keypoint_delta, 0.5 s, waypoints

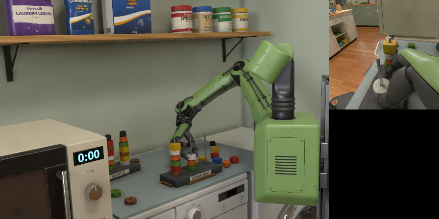R 79 410 1347, 39 80 -46, -76 0 -65, 21, tips 15 21 124, 15 71 125, 7 45 63, -10 43 56. Base. Camera 508, -1 17 99, 100 5 0

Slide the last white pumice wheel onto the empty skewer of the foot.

R498472516508500503484499488t500491500i500510500m500499508r500497507 B500500500
